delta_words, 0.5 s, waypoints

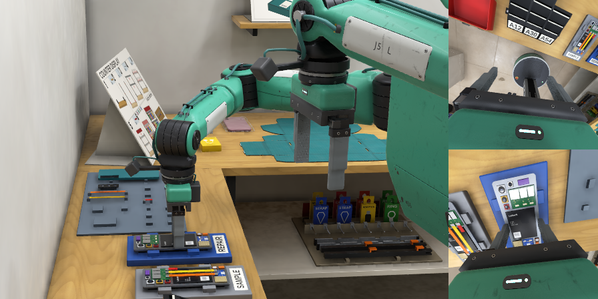R -86 611 1409, 0 100 0, -12 0 99, 63. L 134 317 974, 0 100 0, -28 0 96, 110. Camera 649, 0 29 96, 100 -1 0

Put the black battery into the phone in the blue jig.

R left 9 up 17 away 12 tipaway 0 close 1 L right 0 tipaway 0
